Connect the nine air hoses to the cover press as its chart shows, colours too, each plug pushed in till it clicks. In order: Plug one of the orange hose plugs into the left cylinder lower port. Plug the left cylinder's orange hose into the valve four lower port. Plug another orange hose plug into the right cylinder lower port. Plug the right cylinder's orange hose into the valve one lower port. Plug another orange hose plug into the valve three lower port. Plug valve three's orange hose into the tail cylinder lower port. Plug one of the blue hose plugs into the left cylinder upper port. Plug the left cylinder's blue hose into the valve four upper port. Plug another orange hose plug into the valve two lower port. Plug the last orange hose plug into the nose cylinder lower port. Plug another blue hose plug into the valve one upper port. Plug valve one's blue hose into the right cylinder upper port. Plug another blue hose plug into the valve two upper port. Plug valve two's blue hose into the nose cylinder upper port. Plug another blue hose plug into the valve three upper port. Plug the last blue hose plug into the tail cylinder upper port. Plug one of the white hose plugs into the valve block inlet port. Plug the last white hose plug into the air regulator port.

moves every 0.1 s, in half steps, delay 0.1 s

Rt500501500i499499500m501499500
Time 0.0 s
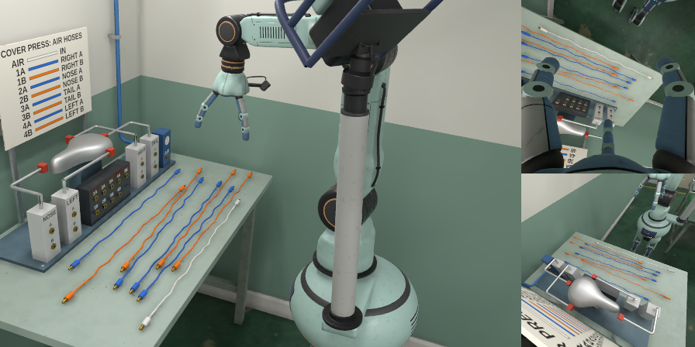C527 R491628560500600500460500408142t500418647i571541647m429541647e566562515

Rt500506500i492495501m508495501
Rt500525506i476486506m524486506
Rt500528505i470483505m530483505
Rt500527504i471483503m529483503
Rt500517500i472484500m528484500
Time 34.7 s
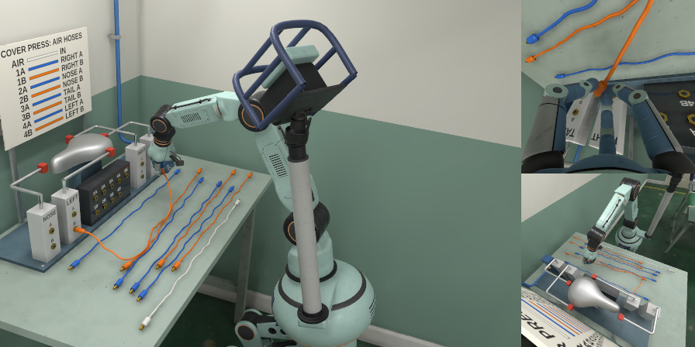C527 R428711644486593533410502455007t500476646i502501645m493501648e513627590

R476498449498462502500
R474504447498464502500
R474508449498464502500
R474512451498464500500
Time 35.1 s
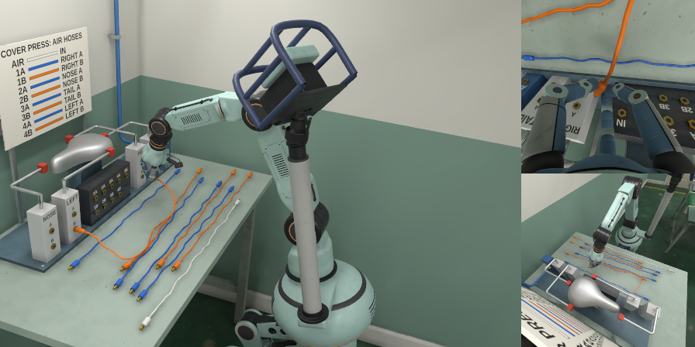C527 R423711632476593527427501432007t500476646i502501645m493501648e515625587

R473516455500464500500
R471522457500462502500
R472528459498462502500
R475532466498466500500
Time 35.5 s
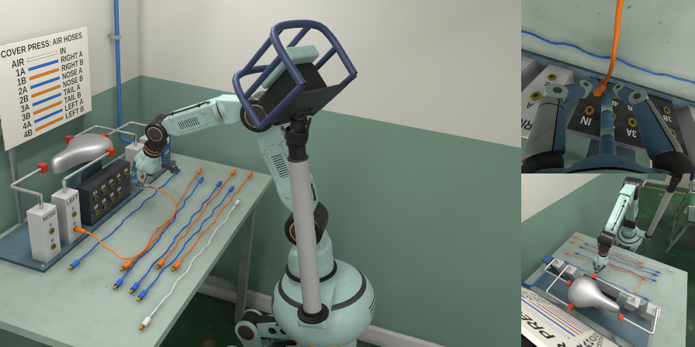C527 R416715622469593519448501414007t500476646i502500645m493501648e514625586

R476536474498470500500
R479536482498482502500
R482536489500492502500
R489528494
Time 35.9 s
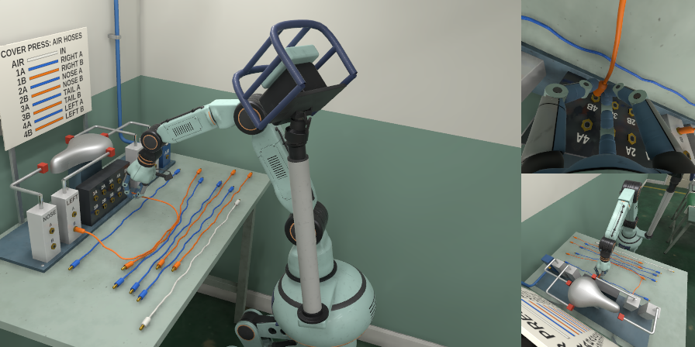C527 R411723616466593512465500406007t500476646i502500645m493501648e509628587

R494516497
hold
R500502500
hold
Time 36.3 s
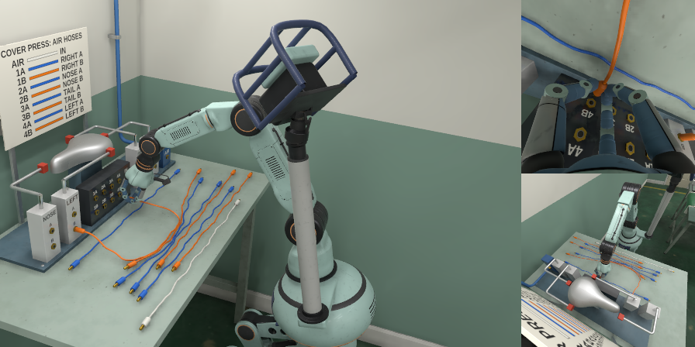C527 R410726616466593512465500406007t500476646i502500645m493501648e507629587

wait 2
R496492501
R489484502500498500500
R487490504
R489498504
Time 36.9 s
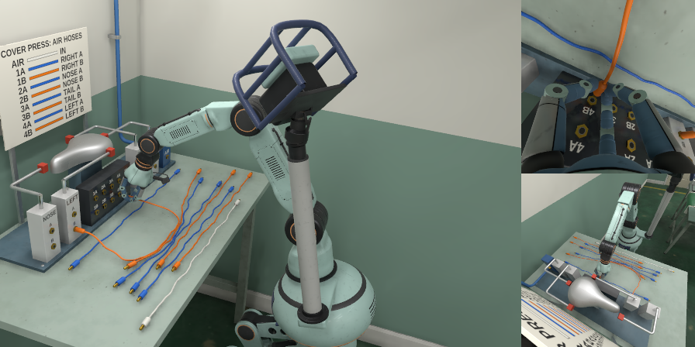C527 R409725616466593512466500406007t500476646i502500645m493501648e507630587

R489500504
R489498504
R489500504
R489502502
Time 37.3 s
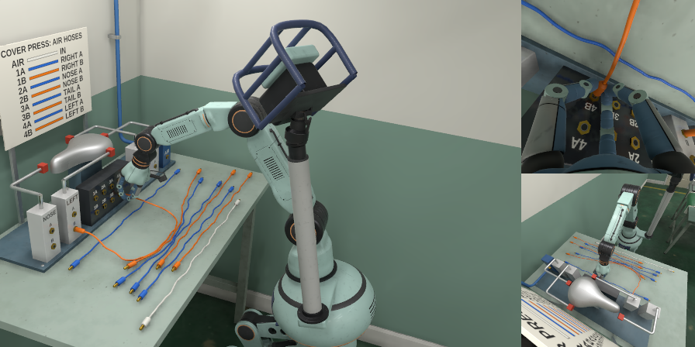C527 R407724617466593512466500406007t500476646i502500645m493501648e505631588

R489502504
R485502506t500520491i476487480m530485476
R483502505500500502500t500523489i473486476m532484472
R483502503t500525487i470485472m534483468
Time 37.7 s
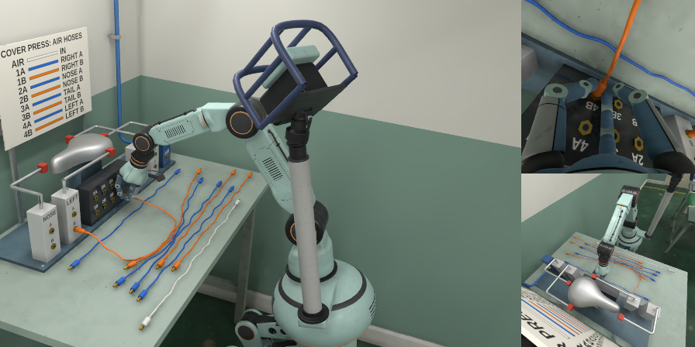C527 R405725618466593512466500406007t500476646i503500645m494501647e503632588

Ri470485472
hold
R491502503
R493502503
R496502501
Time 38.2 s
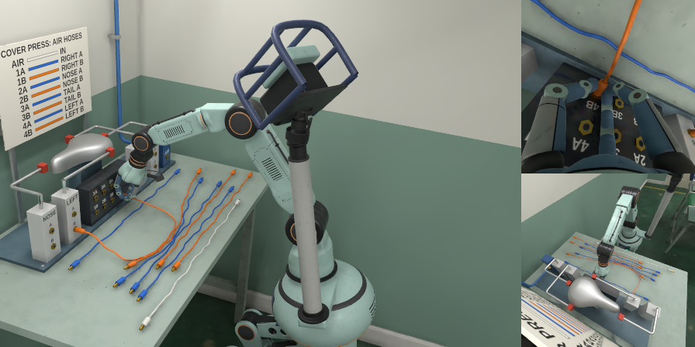C527 R404725618466593512466500406006t500476645i503500645m494501647e503633588

hold
hold
Rt500488500i504504502m499503500
R493502503t500485500
Rt500486499
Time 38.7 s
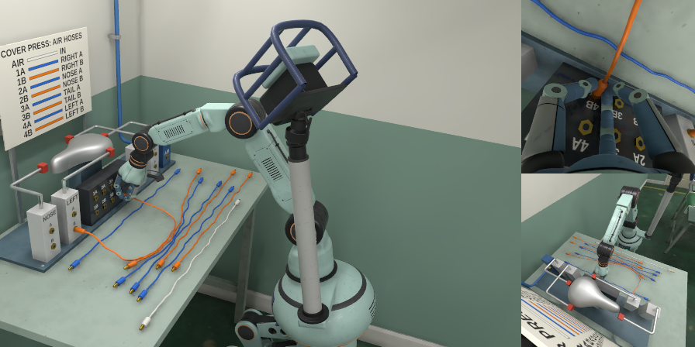C527 R404725618466593512466500406010t500473645i505500645m494502647e503633588

Rt500491500m499503499
Rt500502500m496504499
Rt500506501m493504500
Rt500507500m492504500
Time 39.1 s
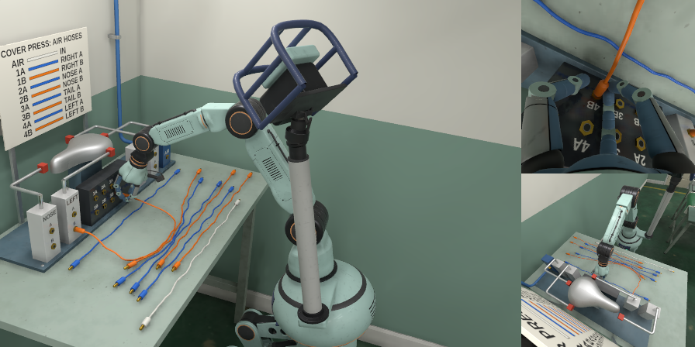C527 R404725618465593512466499406019t500463645i509504647m496504645e503632588

Rt500504500m489504502
Rt500502500i498500499m487503504
Rm486502506
Rm488500505
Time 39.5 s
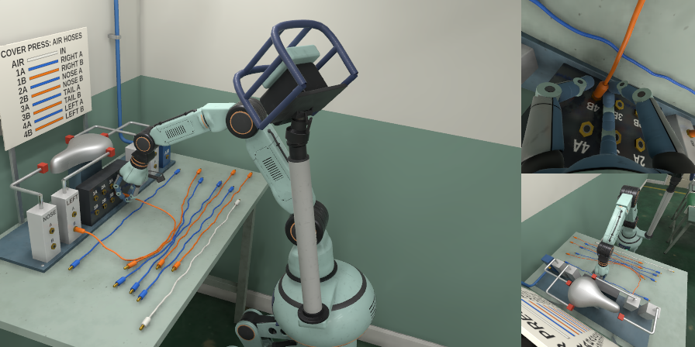C527 R405725618464593512466499406016t500468645i508504647m494505645e503632588

Rm490499504
R492498501t500502501i496498500m505497499
R498498498500496500500
R509500497502490502500t500503501m505498499
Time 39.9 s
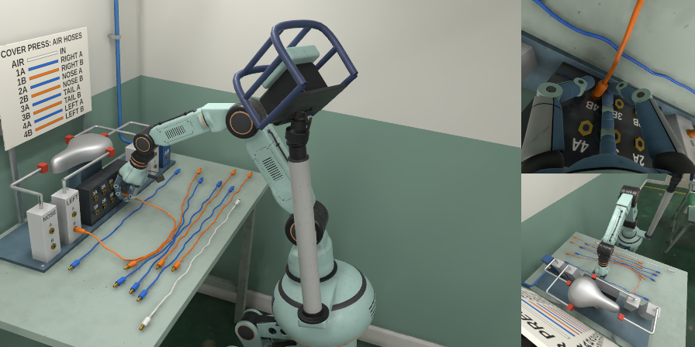C527 R404725618464592512467499406015t500470646i507503647m493503647e503632588

R521500495503484507500t500504500
R527500496502480512500t500505500
R523500498504478515500t500505500
R516502501504480515500t500505501
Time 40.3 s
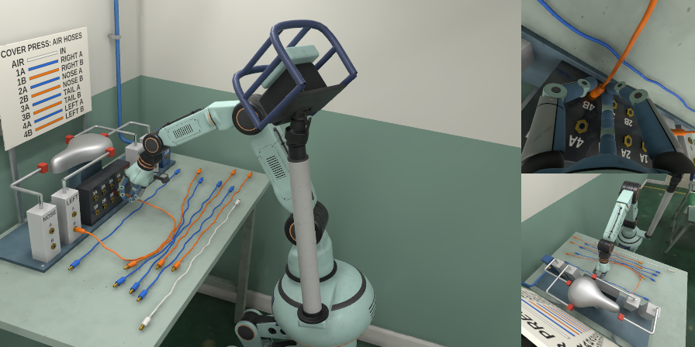C527 R408725617456589508480499402011t500474646i506502648m493503648e508629588

R508502501501488508500t500505500
R504500503t500505500
Rt500506500
R500500500500500500500t500506500
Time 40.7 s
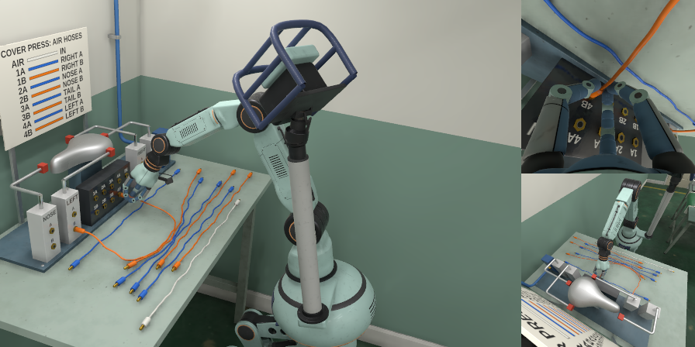C527 R409725617451587506487499401007t500480647i506502648m493503648e511627588

R496498501t500505498i490496495m510495495
R491498503t500506497i488494494m512494494
R487498504t500506497m512493494
R481498505
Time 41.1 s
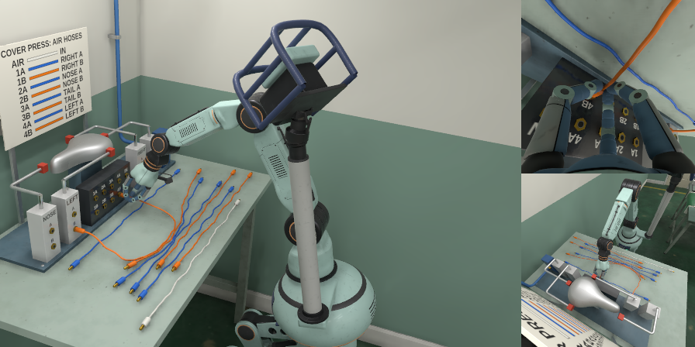C527 R409725617451587506487499401004t500482647i506502648m495503648e511627588

R474500508
R468502509
R470502507
R471502505
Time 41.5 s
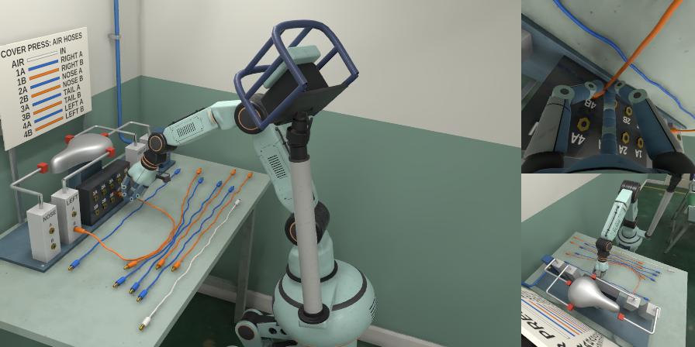C527 R407724618452587506487499401004t500484646i508501649m497504648e509628589

R473504506
hold
hold
R477504504
R490502498
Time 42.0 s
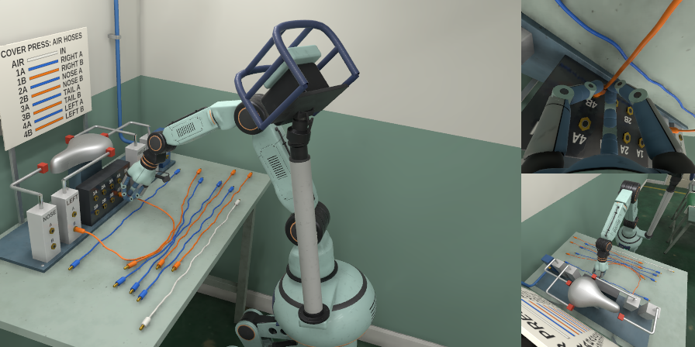C527 R407724619451587506486499401006t500482646i510501649m500506647e509629589

R511504492i483495492
R513504492t500509497i482495491m506490494
Rt500509496
Rt500507497i486497493m508493494
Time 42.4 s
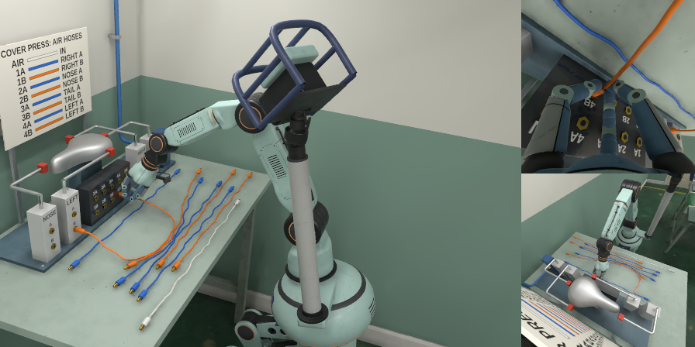C527 R408724618450587506487499401004t500482647i507500649m497503647e510628588

hold
Rt500491500i500505498m496501499
Rt500487498
Rt500490496
Rt500484498
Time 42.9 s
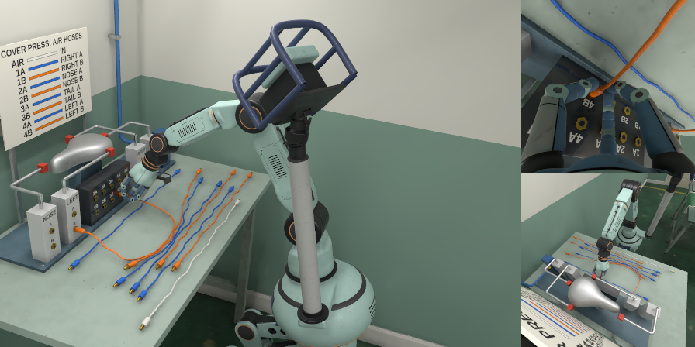C527 R408724618451587506487499401013t500473646i507503647m493504647e511627588

Rt500492501
Rt500496503
Rt500502502
hold
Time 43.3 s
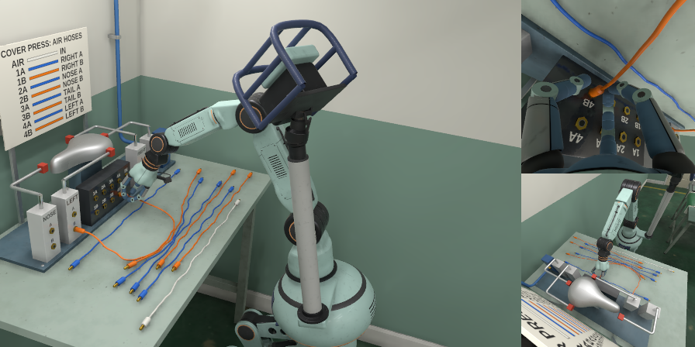C527 R408724618451587506487499401020t500464646i508504647m493505647e511627588

hold
hold
R505492497
R511482496
R522474502500504500500
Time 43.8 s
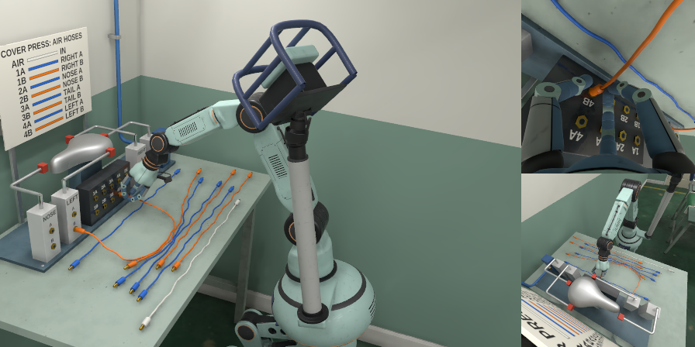C527 R409723617451587506487499401018t500466646i508504647m493505647e511627588

R532470513500510498500
R539474533500520498500
R541480547500530498500
R538486555501536496500
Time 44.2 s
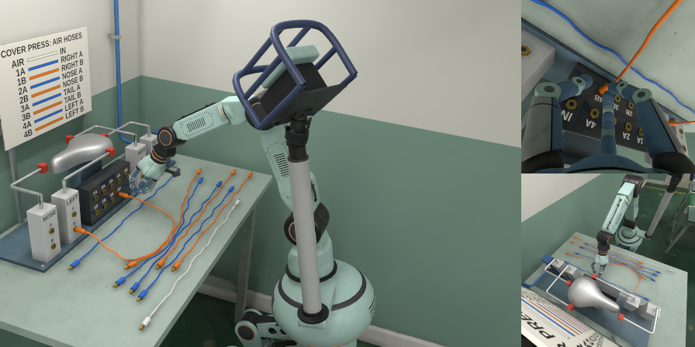C527 R416717622452587511476499403018t500466646i508504647m493505647e517624586

R537490559501538496500
R535494558501536496500
R535496560501536496500
R530498562501536496500
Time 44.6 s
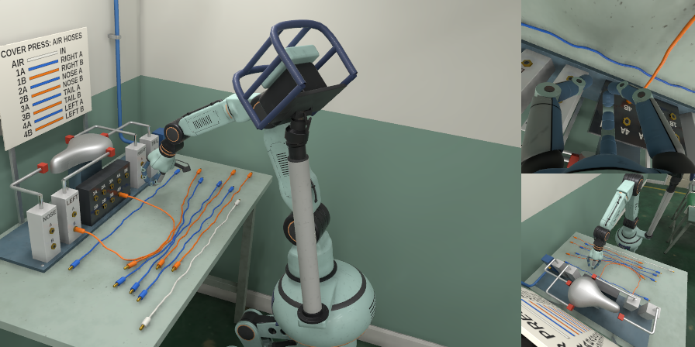C527 R424715635459588523451500413018t500466646i508504647m493505647e520622586

R530500562501536496500
R530500562501536496500
R530500564499538496500
R528502563499538496500
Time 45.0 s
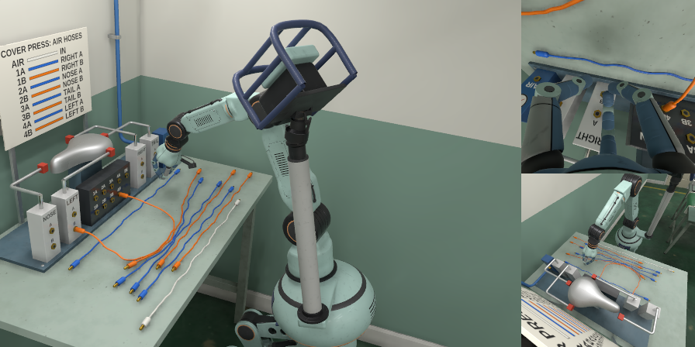C527 R431715649469589533429502430018t500466646i508504647m493505647e519623589

R528504563499536496500
R528504563500536498500
R528506563500536498500
R528506563498536498500
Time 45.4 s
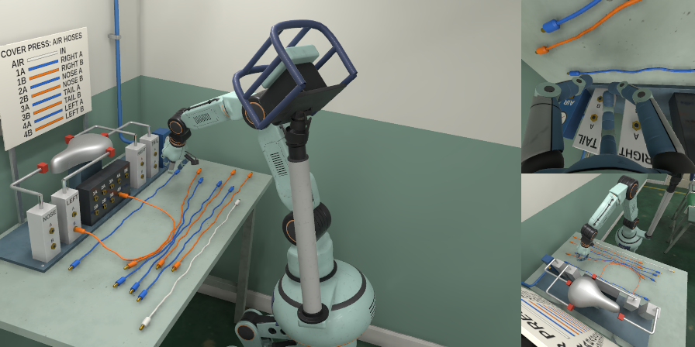C527 R438716664482590539412503452018t500466646i508504647m493505647e516626593

R528508565498536498500
R528508565498536498500
R528510563498536498500
R528512563498538498500
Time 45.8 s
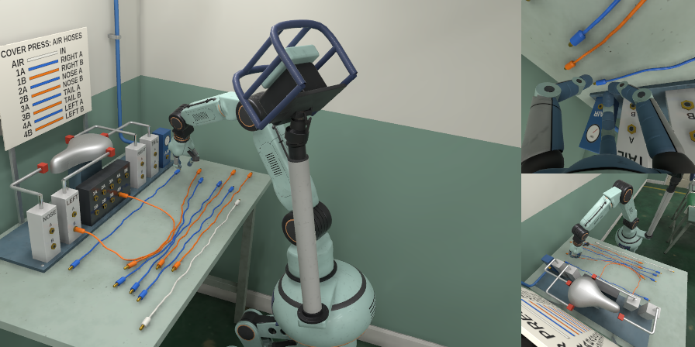C527 R444718678494591540403503478018t500466646i508504647m493505647e511630600

R526514563498538498500
R528514565498536498500
R526516561498534498500
R524516553498530500500
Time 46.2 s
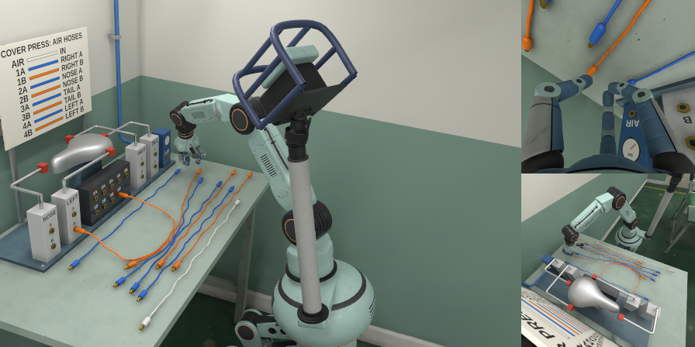C527 R450721692507592538400505506018t500466646i508504647m493505647e507637609

R519516544498522500500
R513512531500512500500
R511508520
R507504509
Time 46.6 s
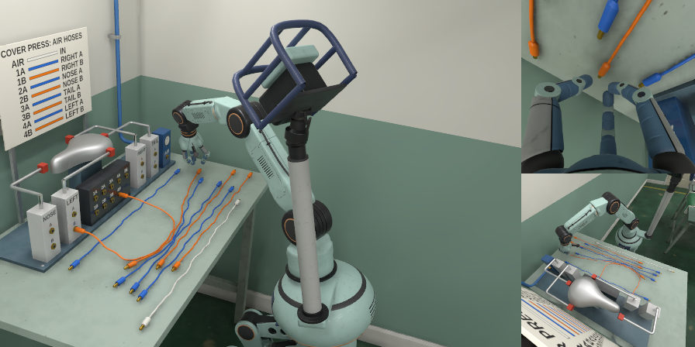C527 R454724701512593536402505520018t500466646i508504647m493505647e504644616

R502502502
hold
hold
hold
R498516498500498500500
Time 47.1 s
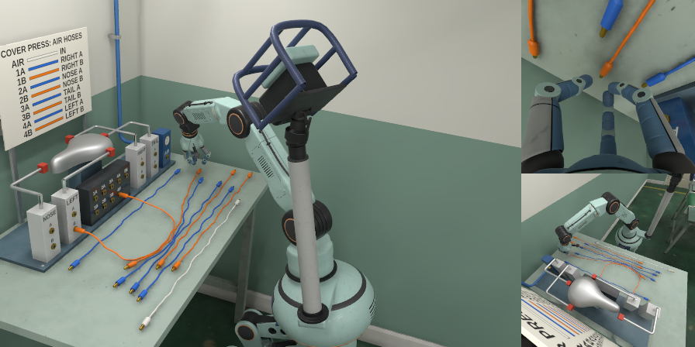C527 R455724702512593536402505519018t500466646i508504647m493505647e504644617

R498534498
R498546498498498500500
R498546498
R498536500
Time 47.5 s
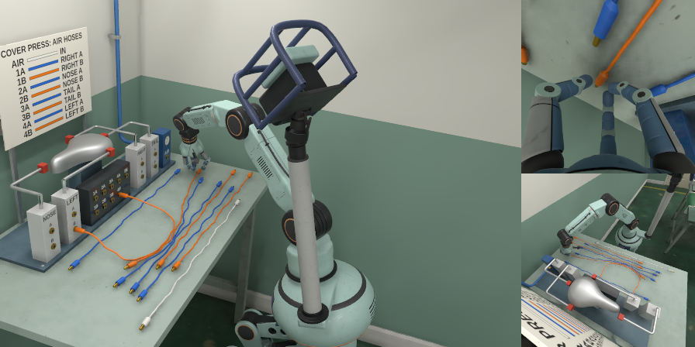C527 R454732701512593535402506518018t500466646i508504647m493505647e503646618

R500524500
R500512500
Ri502501502
Ri505502504
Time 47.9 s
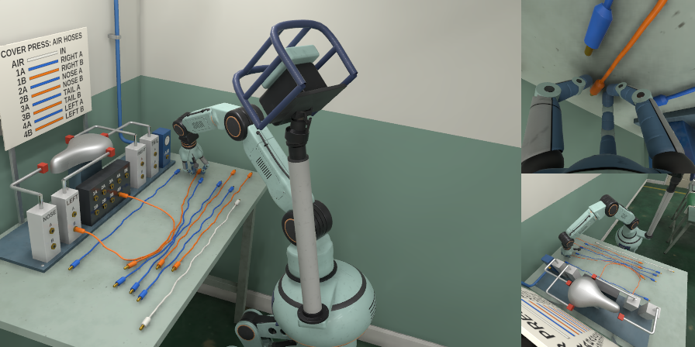C527 R454736701512593536402505518017t500466646i504503645m491504647e502647619

Ri507503505
Ri509505506
R502506500i512506506
Ri514507506
Ri517509506
Rt500504501i499499501m506498500
Rt500504500
Rt500505500m505497499
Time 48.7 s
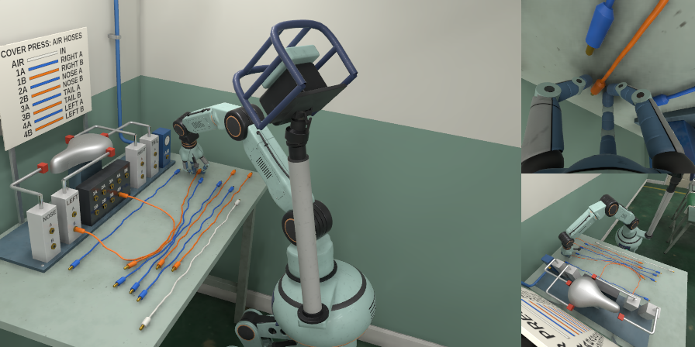C527 R454735701512593536402505518017t500466646i505503646m491505647e502647619

Rt500506500m505498498
hold
Rt500505500
Rt500505498i495497497m512495494
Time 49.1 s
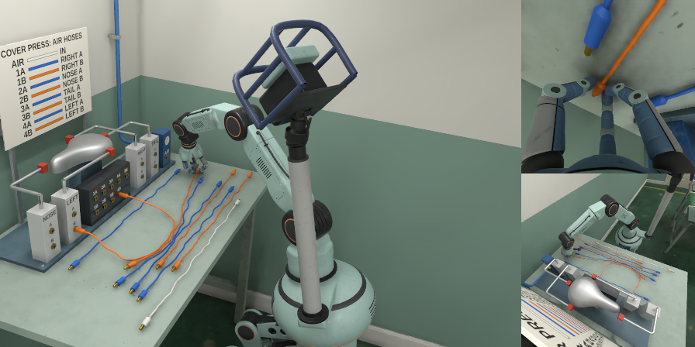C527 R454736701511593536402505518011t500473647i503501646m491503649e502647619

Rt500515493i483490487m524488483
Rt500524488i472484475m535482471
Rt500526486i470483471m537481466
Rt500525487
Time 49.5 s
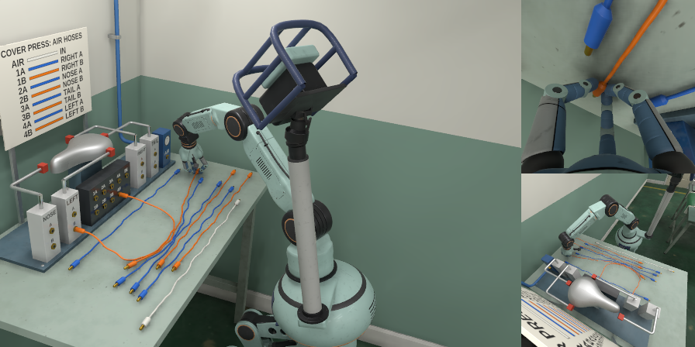C527 R454736701511593536402505518007t500476646i502501645m492501648e502647619

Rm536482467
hold
R502502500
R502492500
R502478500500498500500
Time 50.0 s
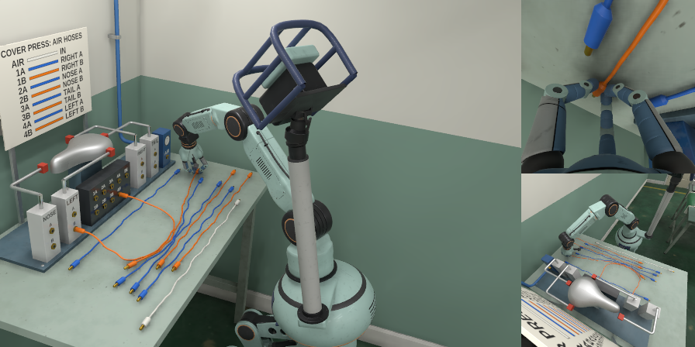C527 R454736701511593536402505518006t500476645i502500645m493501648e502647619

R498466498500490500500t500519491i476487479m531486475
R497460491500480500500t500517493i478488483m528487479
R492456485500472502500
R489450478500466502500
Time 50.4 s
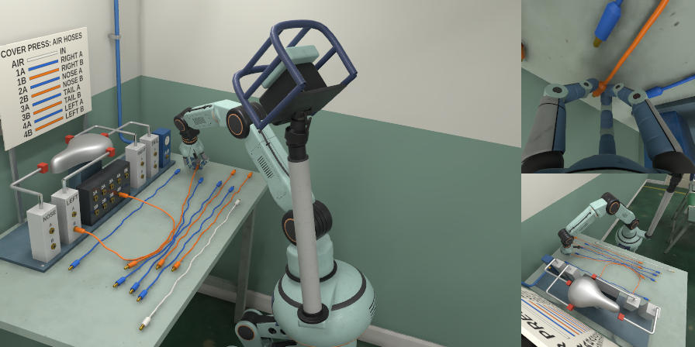C527 R454730700509593536401505510006t500476645i502501645m493501648e504644616

R485452469498466502500i478488482
R482456463498464502500
R480462458500464500500
R479468456500464500500
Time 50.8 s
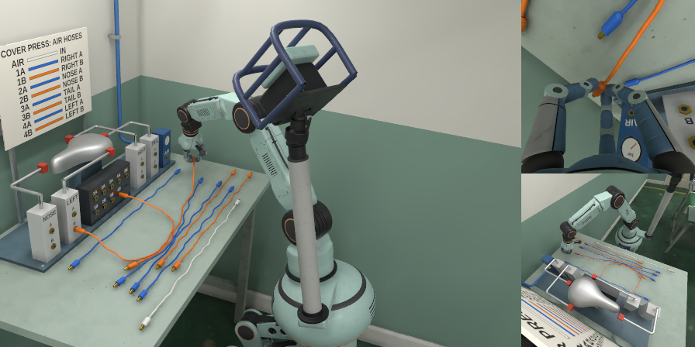C527 R450719694498593537401504484007t500476646i502500645m493501648e509636610

R475474455498466502500
R475478453498466502500
R474482451498464502500
R472486449498464502500
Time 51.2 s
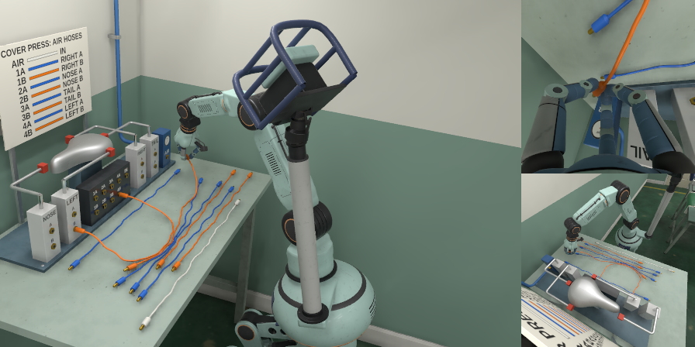C527 R445713684487593534409503458007t500476646i502500645m493501648e513631603

R472492449498464502500
R470496448498464502500
R470500450498464502500
R470504450498464500500
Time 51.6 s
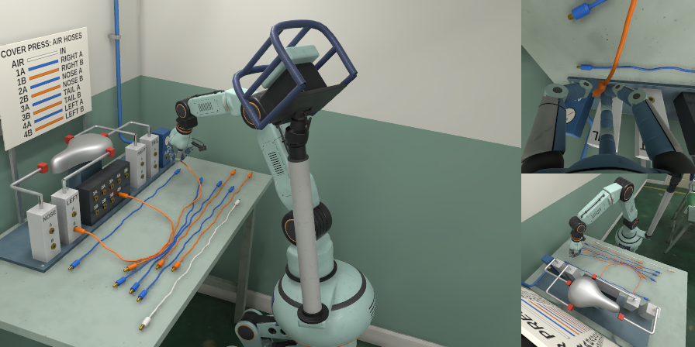C527 R439711672478593529424502435007t500476646i502500645m493501648e515628599

R469510452498464500500
R467516456498466502500
R468522458498466502500
R470528463498464502500
